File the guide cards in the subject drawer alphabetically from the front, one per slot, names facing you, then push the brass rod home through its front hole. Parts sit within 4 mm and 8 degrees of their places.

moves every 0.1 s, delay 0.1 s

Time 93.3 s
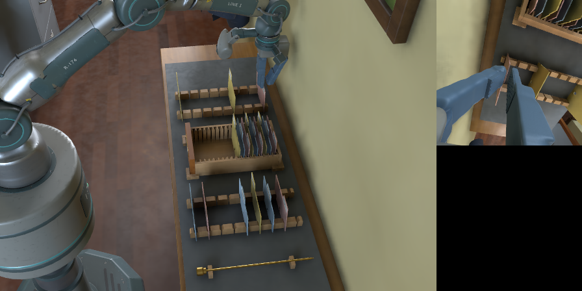C546 R538731534498600499401498486008e458636493

R499509499
R499518499
R501520500
R503515500501500499500
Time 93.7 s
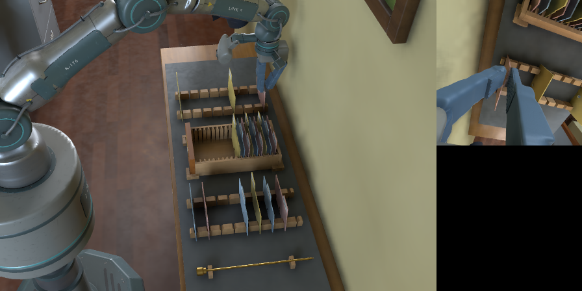C546 R538737535498600499401497486008e460639493

R503510499
R502505499
R502501499
hold
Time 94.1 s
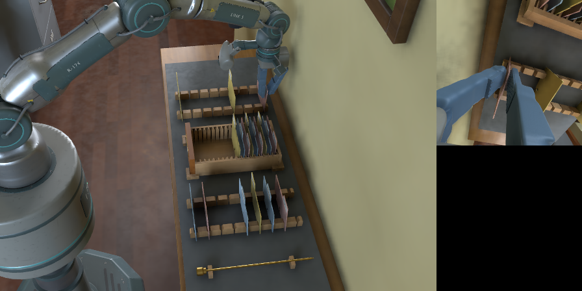C546 R539740535498600500401498486008e461641494

hold
R498499499500500500492
hold
hold
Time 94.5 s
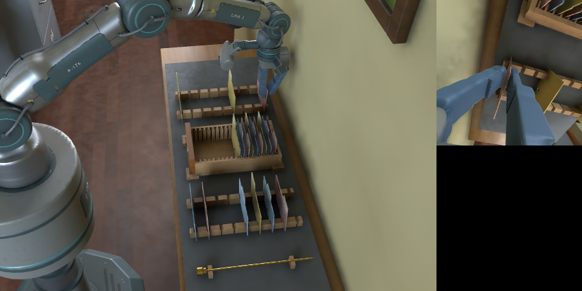C546 R539740535498600500401498486001e461641494

hold
hold
hold
R499485499
R498470497
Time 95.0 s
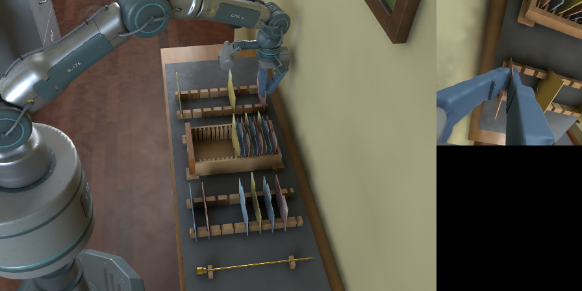C546 R539739535498600500401498486001e461641494

R493457491
R486455483
R480457474501500501500
R475461466501500501500
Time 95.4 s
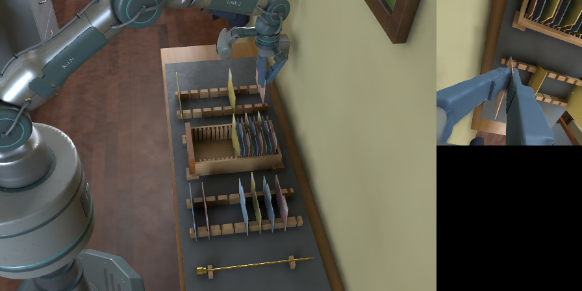C546 R536724531499600500401499486001e454627488

R473467460
R473470456
R474475454500500501500
R476478451501500501500
